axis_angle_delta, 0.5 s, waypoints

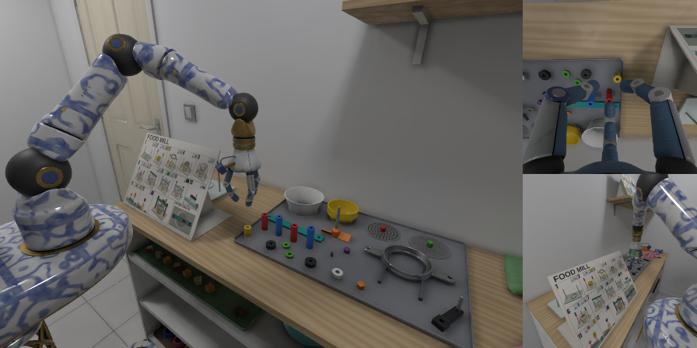R 414 -304 164, -1 0 -100, 53 85 -1, 36, tips 0 -26 147, 22 13 146, -22 13 146. Base. Camera -96 -708 504, 76 52 -38, 57 -83 0

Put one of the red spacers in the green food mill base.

position: 9.6 -1.0 -7.1; rotation: -0.01 -0.09 -1.00 13.0; gripper: 3.5; thumb: 0.0 0.0 -0.1; index: 0.0 0.0 0.0; middle: 0.0 0.0 0.0
base: 0.0 0.0 0.0
